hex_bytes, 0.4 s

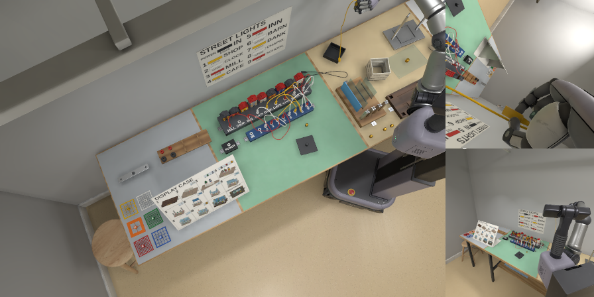R 422 1130 894, -85 50 19, -23 -1 -97, 2, tips 15 28 90, 16 46 91, 6 38 52, -9 37 46. Base. Camera 1687, -9 96 27, 100 9 0

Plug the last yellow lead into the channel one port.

800800800800800800FE2800800800800800800800800800800800800800800800
